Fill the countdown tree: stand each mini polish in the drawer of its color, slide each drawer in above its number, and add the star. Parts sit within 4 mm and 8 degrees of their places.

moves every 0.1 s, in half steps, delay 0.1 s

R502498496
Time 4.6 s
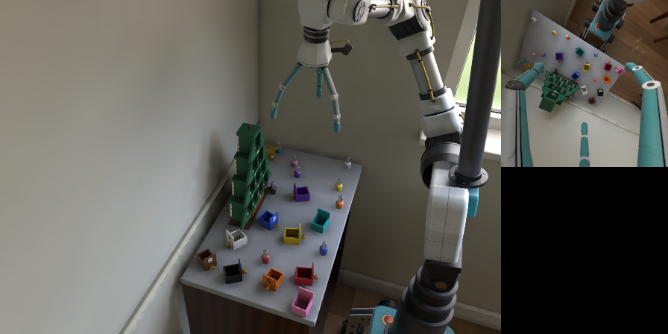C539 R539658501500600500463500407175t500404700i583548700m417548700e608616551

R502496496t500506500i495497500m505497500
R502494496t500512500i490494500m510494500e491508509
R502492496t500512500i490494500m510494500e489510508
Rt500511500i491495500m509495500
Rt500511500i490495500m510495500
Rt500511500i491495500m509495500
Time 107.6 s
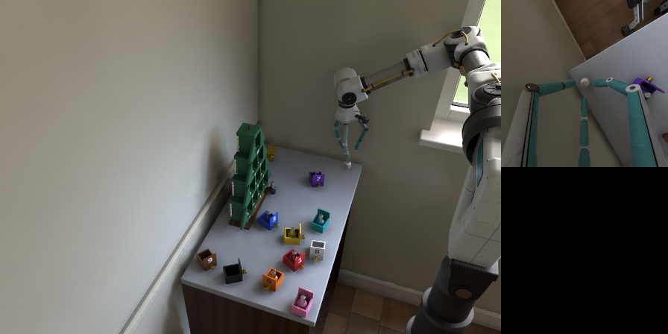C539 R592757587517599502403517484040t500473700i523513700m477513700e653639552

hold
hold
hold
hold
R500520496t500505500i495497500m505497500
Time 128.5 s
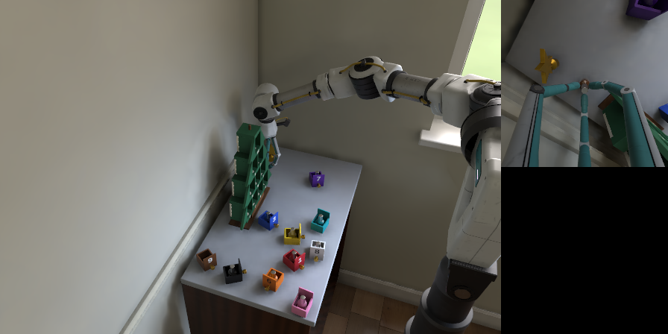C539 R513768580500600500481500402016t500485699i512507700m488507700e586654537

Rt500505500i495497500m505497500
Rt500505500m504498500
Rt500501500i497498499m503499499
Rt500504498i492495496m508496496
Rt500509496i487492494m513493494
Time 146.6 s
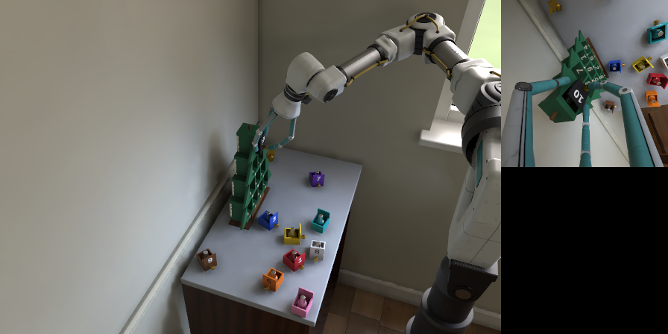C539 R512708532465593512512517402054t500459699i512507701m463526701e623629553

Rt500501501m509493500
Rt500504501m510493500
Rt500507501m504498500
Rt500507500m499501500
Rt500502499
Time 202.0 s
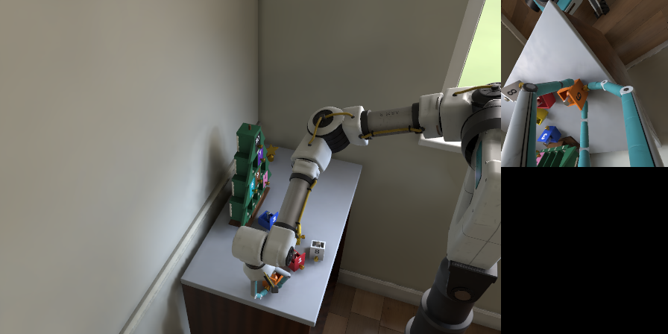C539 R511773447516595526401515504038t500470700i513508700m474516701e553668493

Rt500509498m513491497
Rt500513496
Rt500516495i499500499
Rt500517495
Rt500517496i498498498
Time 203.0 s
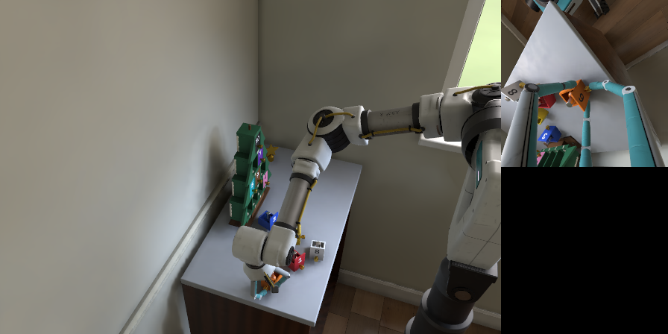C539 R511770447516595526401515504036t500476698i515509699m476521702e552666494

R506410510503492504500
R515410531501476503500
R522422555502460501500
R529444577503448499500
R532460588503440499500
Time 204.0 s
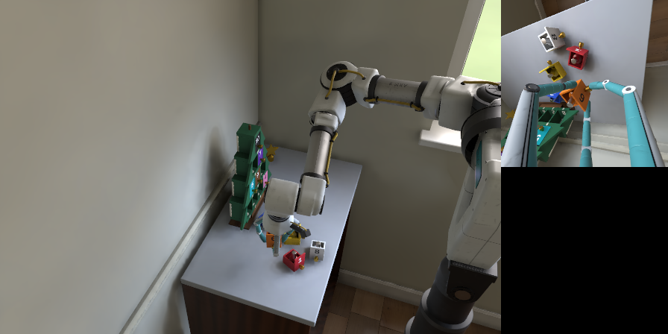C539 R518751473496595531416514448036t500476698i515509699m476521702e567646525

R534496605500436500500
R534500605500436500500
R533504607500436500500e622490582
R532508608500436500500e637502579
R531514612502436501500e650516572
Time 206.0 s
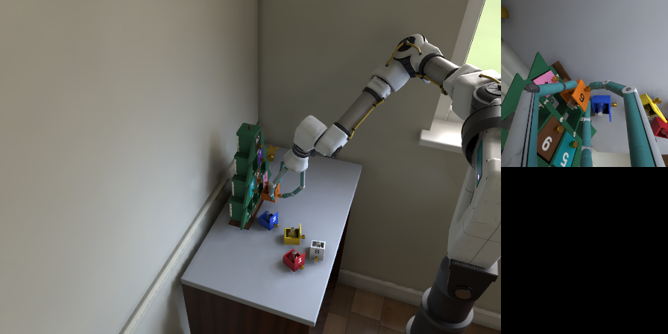C539 R523762534471595510513514402036t500476698i515509699m476521702e619645552

R481500510494500503500
R475500512494500503500
R468498512
R467498511
R465498511
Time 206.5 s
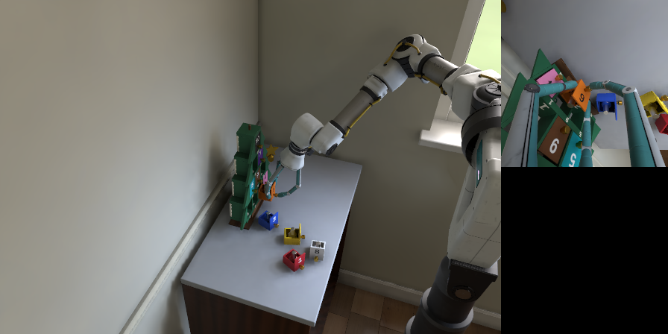C539 R519762536469595506513510401036t500476698i515509699m476521702e616645551

R467500510
R477500506
hold
hold
hold
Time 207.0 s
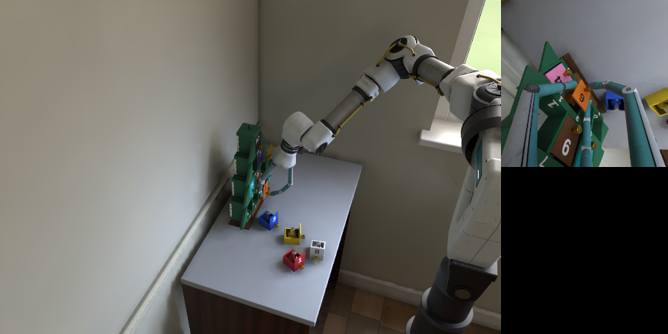C539 R513763538468595505513510401036t500476698i515509699m476521702e613645550

hold
Rt500485500i497497501m493504500
Ri496495502m489506500
Rt500485500i494495502m487509500
Rt500495500i499499500m496503500
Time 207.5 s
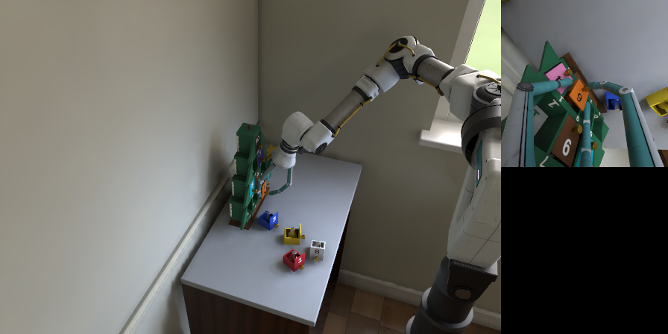C539 R513763538468595505513510401050t500461698i511505701m467527702e613645550

Rt500500501i501502499m503497500
Rt500505501i503503499m509492500
Rt500509501m510492500
Rt500507500m503497500
Rt500499500m497499499
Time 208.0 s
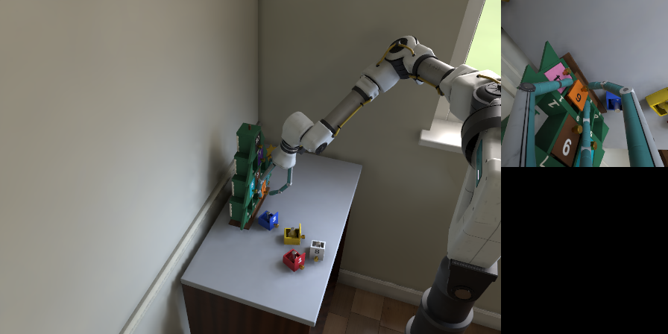C539 R513763538468595505513510401040t500469699i513507700m475520702e613645550

Rt500495500m495500499
Rt500495500m496500499
Rm493500499
Rm491499498
Rm489499498
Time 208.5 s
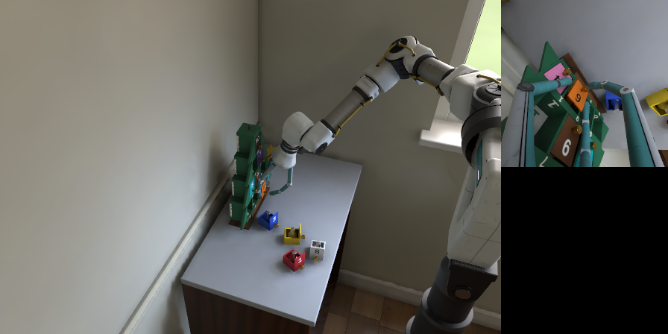C539 R514763538468595505513510401046t500463699i513508700m469520699e613645550

R507496492m488499499
R521498482m488498501
R531502467m490498503
R536508449m500499503
R526512444t500499500m508501501
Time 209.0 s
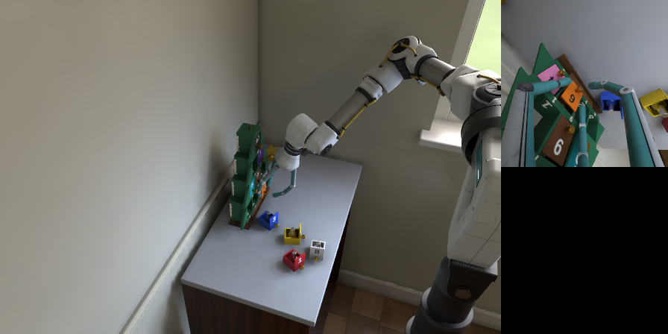C539 R517764534468595505513510401052t500463699i513508700m458519701e616646551

R506510451m509501499
R489506467
R480502482
R477498492e472496494
R478496499e478496495
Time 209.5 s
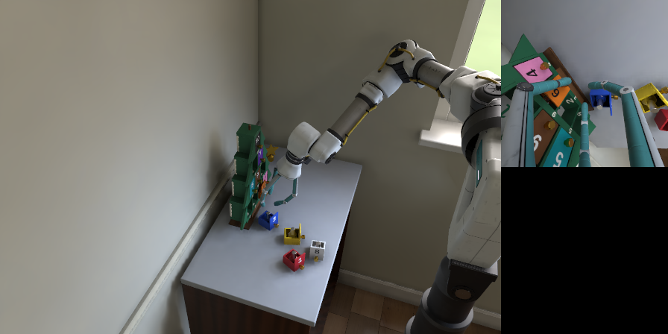C539 R516765528468595505513510401048t500462699i513508700m467520700e613648550

R482496499e478496495
R489496499e490502497
Re494500499
R498496499
hold
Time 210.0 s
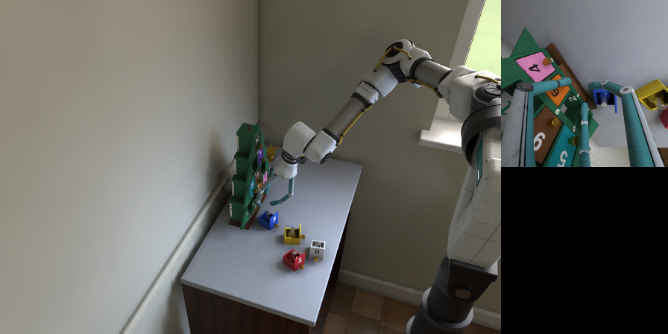C539 R514765528469595505513510401048t500463699i513508700m467520700e610647549

Rt500499500
Rt500498501
Rt500497501
R507496495t500496501
R518492492t500495501
R526488489t500496500
R533486486t500500499
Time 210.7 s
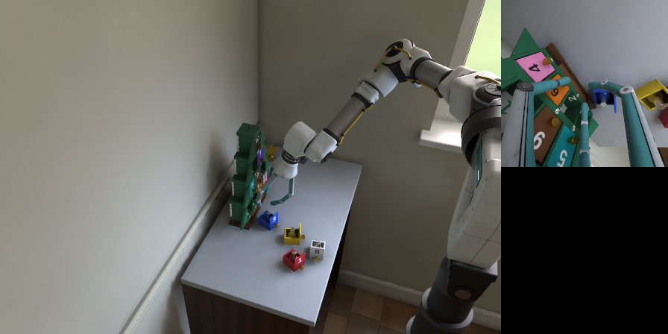C539 R515765528468595505513510401051t500459701i513508700m467520700e612647550

R528488486t500503499m500499499
R519492490t500503500
hold
Rt500501500
hold
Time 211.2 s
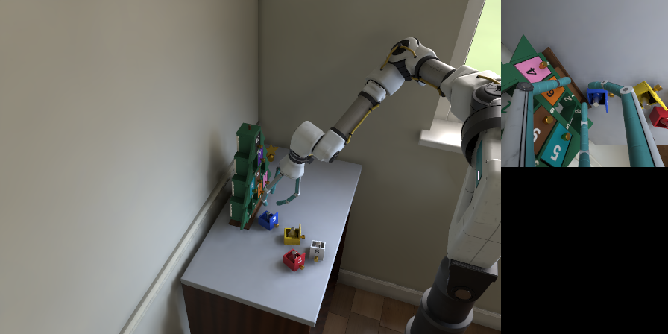C539 R519763526468595505513510401048t500462700i513508700m467519699e615647551

hold
R502482496
R502462496
R501432498
R501410498
R499396497
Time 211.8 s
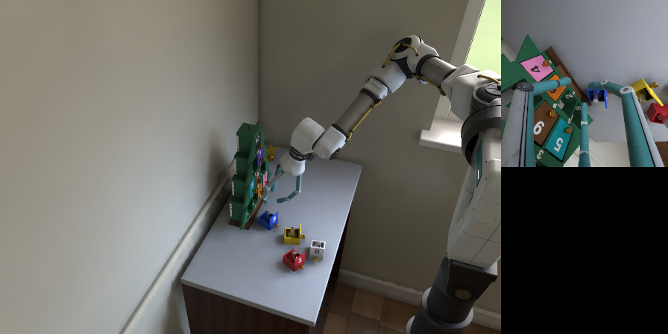C539 R519757526468595505513510401048t500462700i513508700m467519699e618643552

R500396496501500498500
R502410496
R502432496e516470504
R501458498e508480502
R501478498e502486501
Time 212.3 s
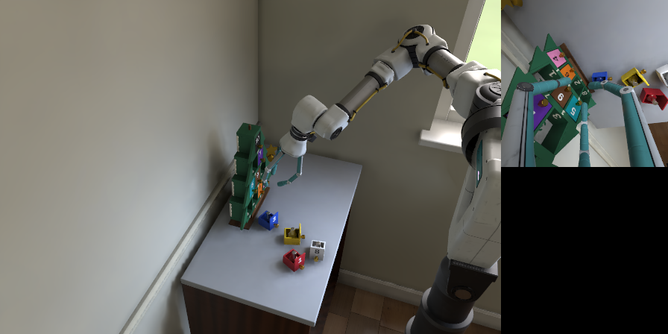C539 R519739526469595506513510401048t500462700i513508700m467519699e622636553

hold
hold
hold
hold
B496498500
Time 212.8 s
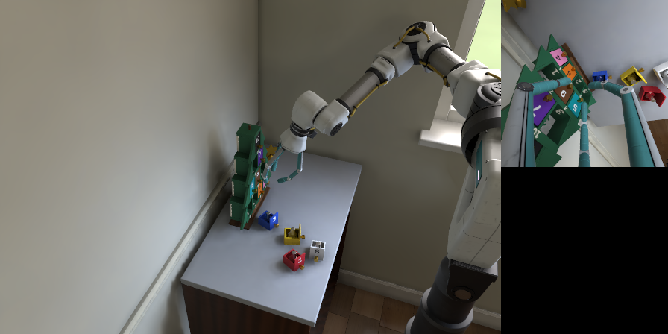C539 R519738526469595506513510401048t500462700i513508700m467519699e621635553

B485493500
B471486501
B462481501
B460480501
B466484500
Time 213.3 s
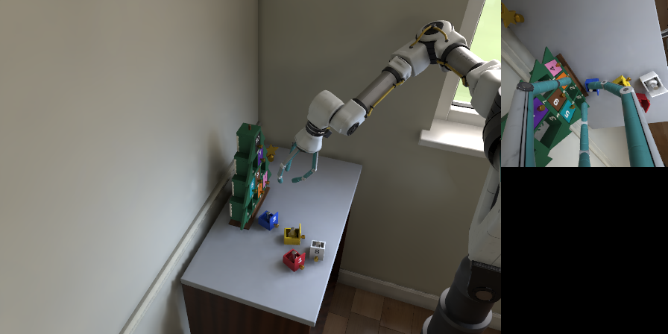C539 R536737527469595506513510401048t500462700i513508700m467519699e639635554

B478490500
hold
hold
hold
hold
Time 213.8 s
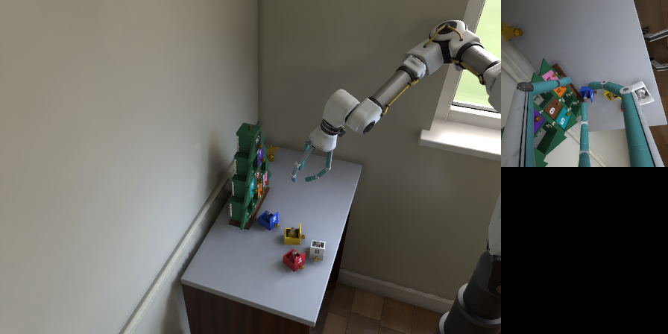C539 R541738527469595506513510401048t500462700i513508700m467519699e643635554

hold
hold
hold
hold
hold
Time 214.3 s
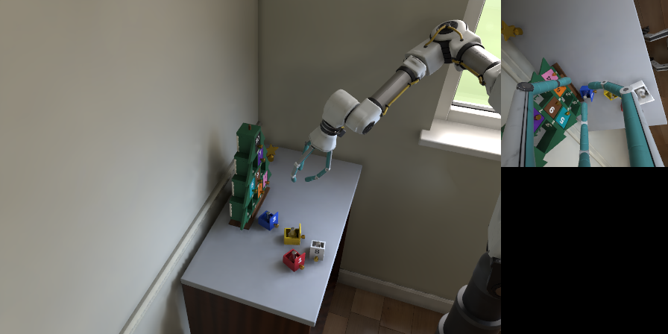C539 R542738528469595506513510401048t500462700i513508700m467519699e644635555

hold
hold
R502504496e509522500
R502518496e513548500
R501536498e518576501
R501552498e518594501
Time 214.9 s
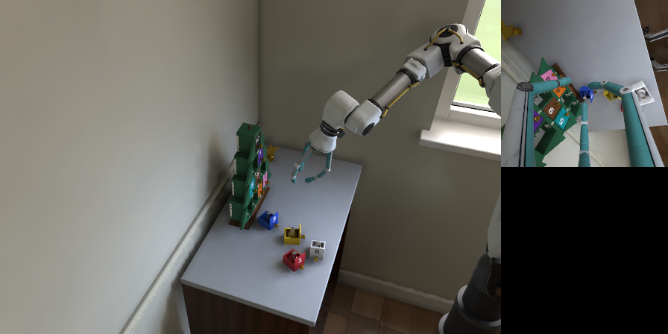C539 R542740528469595506513510401048t500462700i513508700m467519699e645641555

R501564498e517604498
R503560499e514592499
R504558497e514586499
R501552498e512580499
R502554496e510582499
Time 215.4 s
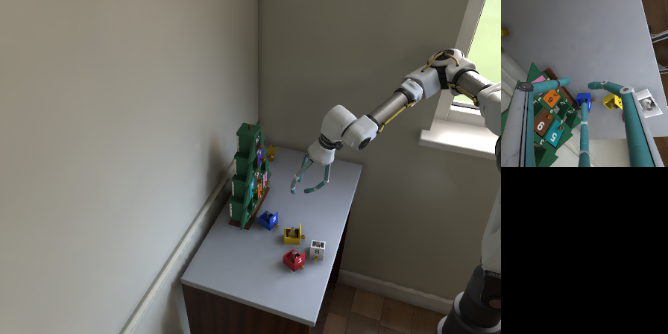C539 R542753528469595506513510401048t500462700i513508700m467519699e647660554

R501554498e510580499
R502554496e510578499
R502550496e510576499
R502546496e510576499
R501536498e510576499
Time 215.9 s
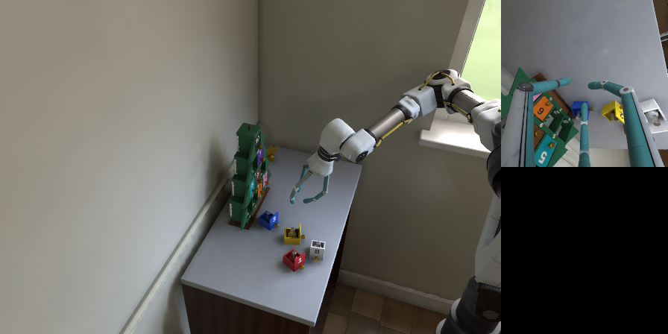C539 R542764528469595506513510401048t500462700i513508700m467519699e649676554

R499522497e510564499
Re507538499
hold
hold
hold
